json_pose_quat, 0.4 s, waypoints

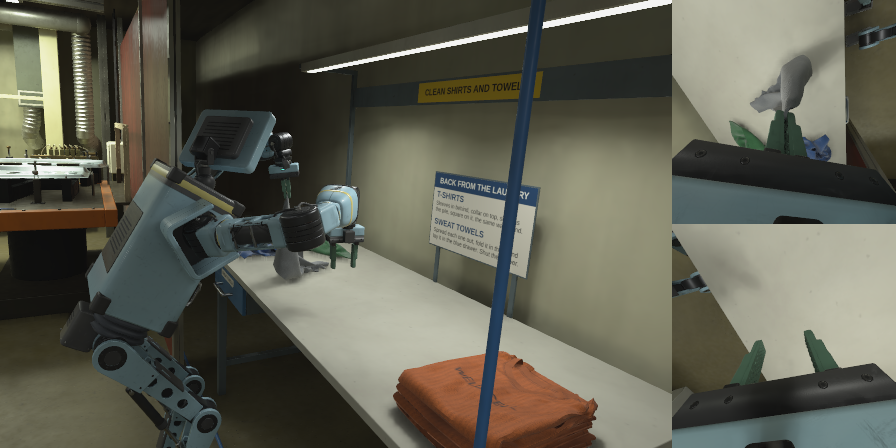R 469 -345 1001, 1 0 -100, 98 -17 1, 55. L 487 134 1145, 17 0 -98, -85 50 -15, 3. Base. Camera -255 -1517 1404, 50 84 -20, 87 -50 6
{"right": {"position": [0.469, -0.345, 1.001], "rotation": [0.004, 0.766, 0.643, 0.003], "gripper": 0.055}, "left": {"position": [0.487, 0.134, 1.145], "rotation": [0.077, -0.499, 0.862, -0.043], "gripper": 0.003}, "base": [0.000, 0.000, 0.000]}

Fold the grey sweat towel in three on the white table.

{"right": {"position": [0.468, -0.345, 1.044], "rotation": [0.004, 0.766, 0.643, 0.007]}, "left": {"position": [0.486, 0.134, 1.190], "rotation": [0.081, -0.500, 0.861, -0.046], "gripper": 0.002}}
